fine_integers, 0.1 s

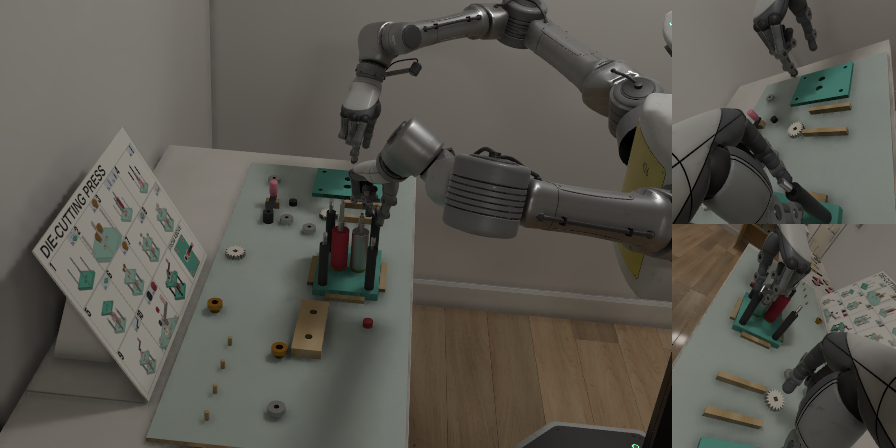R 627 -280 133, 1 2 -100, 30 95 3, 41, tips 12 12 134, 17 91 136, 6 47 80, -11 44 71. L 585 -42 116, 0 -6 -100, -64 77 -4, 9, tips 16 -32 134, 17 -67 136, 7 -49 68, -11 -46 60. Base. Camera 561 1412 958, 6 -86 -51, -99 -10 5
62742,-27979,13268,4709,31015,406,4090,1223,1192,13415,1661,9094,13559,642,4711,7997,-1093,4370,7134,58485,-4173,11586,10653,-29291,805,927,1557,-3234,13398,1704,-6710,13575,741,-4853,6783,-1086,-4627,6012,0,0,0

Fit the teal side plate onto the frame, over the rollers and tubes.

64151,-31087,9130,2263,31322,427,2780,1423,2092,13415,1661,7994,13559,641,4710,7986,-1093,4369,7143,58514,-3080,14894,10638,-29295,795,1219,1557,-3134,13398,1620,-7091,13575,741,-4753,7283,-1086,-4527,6612,-26,-22,-5
